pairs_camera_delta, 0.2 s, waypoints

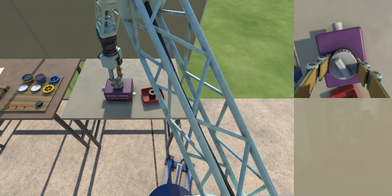R -211 -119 961, 0 61 79, 32 -75 58, 72. Base. Camera 832, 0 -61 -79

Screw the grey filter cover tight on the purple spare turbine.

position x=+0 y=+0 z=+0 rotation rx=+0.0 ry=+1.6 rz=+1.3 grip=+13 | base forward=+0 left=+0 turn_left=+0.0
